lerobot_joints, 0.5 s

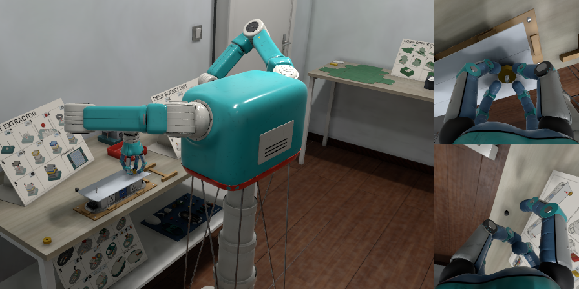R joints 110 56 -123 121 97 -48 95, 376 -222 146, 0 0 -100, 94 -34 0, 0, tips 0 18 98, 33 0 123, 0 19 87, -33 0 123. L joints 75 50 -88 111 -101 71 16, 394 174 82, -1 -1 -100, 48 -88 1, 28, tips 0 20 122, 20 0 122, 0 -21 122, -21 0 122. Torso joints 490. Base. Camera -849 1152 912, 59 -70 -41, -75 -66 4
{"right_j1.pos": 109.6, "right_j2.pos": 56.1, "right_j3.pos": -123.3, "right_j4.pos": 121.3, "right_j5.pos": 96.9, "right_j6.pos": -47.9, "right_j7.pos": 94.8, "right_grip.pos": 0, "right_thumb_x.pos": 0.0, "right_thumb_y.pos": 17.6, "right_thumb_z.pos": 98.5, "right_index_x.pos": 33.4, "right_index_y.pos": 0.0, "right_index_z.pos": 123.2, "right_middle_x.pos": 0.0, "right_middle_y.pos": 19.4, "right_middle_z.pos": 87.2, "right_ring_x.pos": -33.2, "right_ring_y.pos": 0.0, "right_ring_z.pos": 123.0, "left_j1.pos": 74.5, "left_j2.pos": 49.8, "left_j3.pos": -87.8, "left_j4.pos": 110.9, "left_j5.pos": -100.7, "left_j6.pos": 71.3, "left_j7.pos": 16.4, "left_grip.pos": 22, "left_thumb_x.pos": 0.0, "left_thumb_y.pos": 20.1, "left_thumb_z.pos": 121.7, "left_index_x.pos": 20.1, "left_index_y.pos": 0.0, "left_index_z.pos": 122.2, "left_middle_x.pos": 0.0, "left_middle_y.pos": -20.8, "left_middle_z.pos": 121.6, "left_ring_x.pos": -21.5, "left_ring_y.pos": 0.0, "left_ring_z.pos": 121.8, "t1.pos": 490.1, "forward.pos": 0.0, "left.pos": 0.0, "turn_left.pos": 0.0}

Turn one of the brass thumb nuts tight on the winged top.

{"right_j1.pos": 109.7, "right_j2.pos": 56.2, "right_j3.pos": -123.3, "right_j4.pos": 121.3, "right_j5.pos": 96.9, "right_j6.pos": -48.0, "right_j7.pos": 94.8, "right_grip.pos": 0, "right_thumb_x.pos": 0.0, "right_thumb_y.pos": 22.0, "right_thumb_z.pos": 89.9, "right_index_x.pos": 33.8, "right_index_y.pos": 0.0, "right_index_z.pos": 123.4, "right_middle_x.pos": 0.0, "right_middle_y.pos": 19.6, "right_middle_z.pos": 90.9, "right_ring_x.pos": -33.7, "right_ring_y.pos": 0.0, "right_ring_z.pos": 122.9, "left_j1.pos": 71.0, "left_j2.pos": 49.5, "left_j3.pos": -83.4, "left_j4.pos": 111.0, "left_j5.pos": -102.2, "left_j6.pos": 74.8, "left_j7.pos": 83.6, "left_grip.pos": 21, "left_thumb_x.pos": 0.0, "left_thumb_y.pos": 19.7, "left_thumb_z.pos": 120.7, "left_index_x.pos": 18.2, "left_index_y.pos": 0.0, "left_index_z.pos": 120.9, "left_middle_x.pos": 0.0, "left_middle_y.pos": -20.4, "left_middle_z.pos": 121.6, "left_ring_x.pos": -21.0, "left_ring_y.pos": 0.0, "left_ring_z.pos": 121.7, "t1.pos": 489.8, "forward.pos": 0.0, "left.pos": 0.0, "turn_left.pos": 0.0}
